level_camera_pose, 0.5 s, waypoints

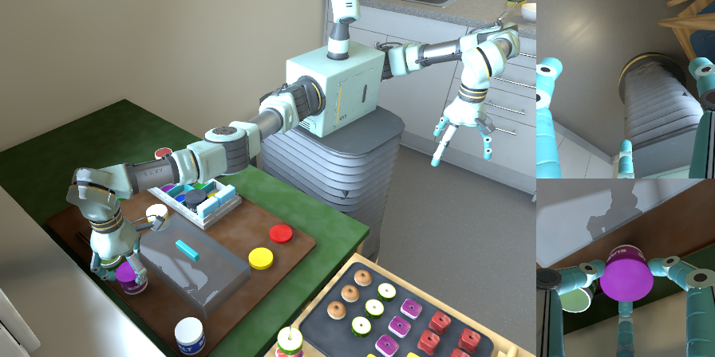R -321 695 537, 2 100 1, -16 1 -99, 51, tips 0 -33 144, 30 18 145, -29 16 145. L 473 601 844, 0 100 0, -77 0 -64, 142, tips 0 82 147, 71 -41 147, -71 -41 147. Base. Camera 1547, -1 63 77, 100 2 0
R420674384502600501484501401051t500500500i500500500m500500500 L618650461500600500423500436142t500500500i500500500m500500500 B500500500

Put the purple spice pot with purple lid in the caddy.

R420663386502600501484501401036t500523492i469481485m530483485
